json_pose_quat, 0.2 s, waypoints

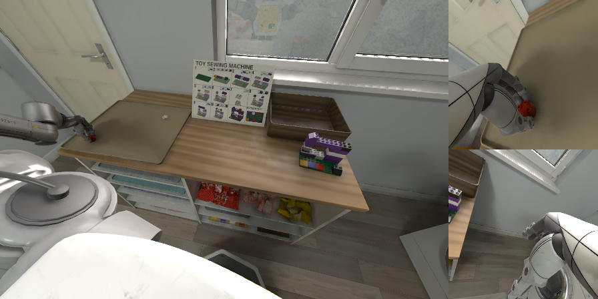R 463 -469 249, 0 0 -100, 97 -26 0, 104, tips 9 -10 133, 25 112 135, 7 113 135, -11 113 131. L 349 858 27, 0 0 -100, -69 -73 0, 29, tips 14 -26 134, 25 -70 135, 6 -71 136, -11 -44 71. Base. Head 24 48. Camera 124 33 534, 61 27 -74, 41 -91 0
{"right": {"position": [0.463, -0.469, 0.249], "rotation": [0.002, 0.793, 0.610, -0.001], "gripper": 0.104, "thumb": [0.009, -0.010, 0.133], "index": [0.025, 0.112, 0.135], "middle": [0.007, 0.113, 0.135], "ring": [-0.011, 0.113, 0.131]}, "left": {"position": [0.349, 0.858, 0.027], "rotation": [0.002, -0.930, 0.368, 0.001], "gripper": 0.029, "thumb": [0.014, -0.026, 0.134], "index": [0.025, -0.070, 0.135], "middle": [0.006, -0.071, 0.136], "ring": [-0.011, -0.044, 0.071]}, "base": [0.000, 0.000, 0.000], "head": [0.418, 0.837]}

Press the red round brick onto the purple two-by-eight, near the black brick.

{"right": {"position": [0.463, -0.468, 0.249]}, "left": {"gripper": 0.028, "thumb": [0.015, -0.025, 0.134], "index": [0.025, -0.067, 0.135], "middle": [0.006, -0.072, 0.135]}}
